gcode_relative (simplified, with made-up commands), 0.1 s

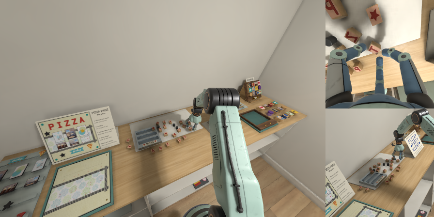R 524 -288 49, 0 0 -100, -77 -63 0, 31, tips 0 -43 147, 12 7 147, -12 7 147. Base. Camera 49 177 736, 73 -30 -62, -38 -93 0

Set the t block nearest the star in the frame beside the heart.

G91 G1 X0.1 Y0.9 Z-4.6 A0.0 B0.0 C0.0 S31.0
